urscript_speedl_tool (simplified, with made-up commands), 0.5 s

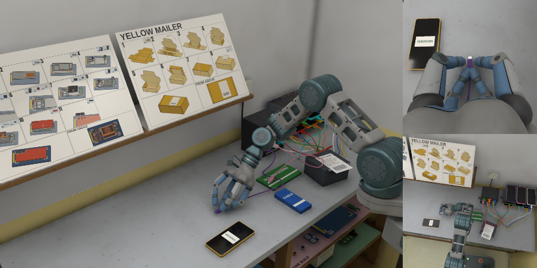R 60 835 1055, -54 71 -46, -9 50 86, 16, tips 0 -26 157, 26 0 157, 0 9 156, -9 0 157. Base. Camera 854, -1 47 88, 100 1 0

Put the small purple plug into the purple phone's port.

speedl(in_tool([0.009, -0.010, -0.012, 0.00, 0.00, 0.00]), a=5)
rq_move(254)
set_thumb([0.000, 0.000, 0.000])
set_index([0.000, 0.000, 0.000])
set_middle([-0.002, -0.010, -0.004])
set_ring([0.012, 0.001, -0.002])
set_base([0.000, 0.000, 0.000])
